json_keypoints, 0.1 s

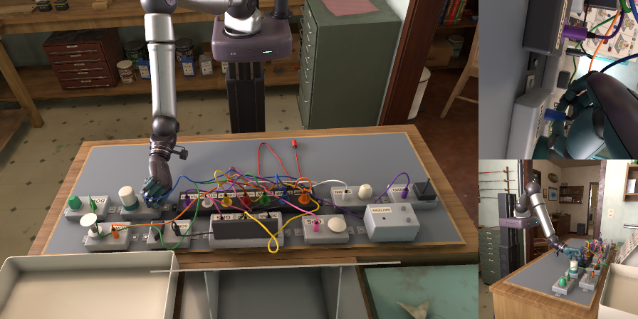R 677 -283 955, 57 -63 -53, 77 64 6, 2, tips 16 35 106, 19 58 108, 6 45 62, -10 43 56, -22 42 51. Base. Camera 1318 31 1708, -73 -5 -68, 0 100 -6
{"arm": {"points": [609.1, -207.2, 1019.0, 668.6, -289.6, 954.3, 685.3, -275.6, 955.5], "thumb": [15.9, 34.6, 106.1], "index": [18.5, 57.7, 108.1], "middle": [6.5, 45.3, 62.4], "ring": [-10.4, 43.1, 56.1], "little": [-21.8, 42.1, 51.3]}, "base": [0.0, 0.0, 0.000]}

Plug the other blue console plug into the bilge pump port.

{"arm": {"points": [606.2, -206.8, 1008.8, 666.0, -288.6, 943.6, 681.3, -275.8, 944.7], "thumb": [20.7, 58.2, 90.3], "index": [23.4, 34.5, 91.0], "middle": [6.5, 45.3, 62.3], "ring": [-10.8, 42.6, 55.7], "little": [-21.3, 42.0, 51.5]}}
